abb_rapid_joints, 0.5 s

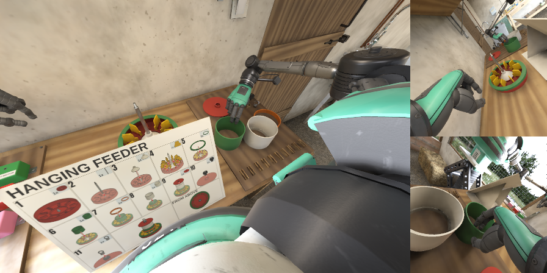R joints 85 70 -103 72 137 -97 -123, 373 -386 91, -12 20 -97, -47 85 24, 25, tips 15 27 124, 24 67 126, 6 67 126, -10 40 66, -21 39 59. L joints 79 54 -69 69 132 -75 -72, 558 230 240, 6 -34 -94, -16 93 -34, 5, tips 15 -33 125, 16 -61 126, 6 -44 75, -10 -40 66, -22 -39 60. Torso joints 321. Base. Head -31 50. Camera 88 -40 519, 50 -33 -80, -52 -85 3
T_ROB_R: MoveAbsJ [84.7,70.2,-102.7,72.0,137.2,-96.8,-123.1], vmax, fine, tool0;
T_ROB_R: g_MoveTo 25.3;
T_ROB_R: Set_thumb [14.6,26.5,124.3];
T_ROB_R: Set_index [23.6,66.7,125.7];
T_ROB_R: Set_middle [6.2,67.1,125.8];
T_ROB_R: Set_ring [-10.3,40.2,65.9];
T_ROB_R: Set_little [-21.1,39.4,59.3];
T_ROB_L: MoveAbsJ [79.3,53.5,-68.6,68.6,131.7,-74.6,-71.7], vmax, fine, tool0;
T_ROB_L: g_MoveTo 4.7;
T_ROB_L: Set_thumb [14.6,-32.8,124.6];
T_ROB_L: Set_index [15.6,-61.2,125.6];
T_ROB_L: Set_middle [5.8,-43.7,74.6];
T_ROB_L: Set_ring [-10.0,-40.1,66.4];
T_ROB_L: Set_little [-21.6,-39.0,59.9];
Set_torso [320.7];
Set_base [0.0,0.0,0.0];
Set_head [-31.4,50.3];

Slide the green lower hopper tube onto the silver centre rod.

T_ROB_R: MoveAbsJ [84.5,67.5,-102.4,69.8,136.3,-99.5,-125.9], vmax, fine, tool0;
T_ROB_R: g_MoveTo 6.2;
T_ROB_R: Set_thumb [15.2,34.0,124.3];
T_ROB_R: Set_index [23.6,56.2,124.7];
T_ROB_R: Set_middle [6.2,55.0,125.6];
T_ROB_R: Set_ring [-10.3,40.1,65.8];
T_ROB_R: Set_little [-20.7,39.5,59.5];
T_ROB_L: g_MoveTo 4.4;
T_ROB_L: Set_thumb [14.7,-32.9,124.4];
T_ROB_L: Set_index [15.4,-61.7,125.6];
T_ROB_L: Set_middle [5.7,-43.6,74.1];
T_ROB_L: Set_ring [-9.8,-40.3,65.9];
T_ROB_L: Set_little [-21.5,-39.0,59.9];
Set_base [0.1,0.1,0.0];
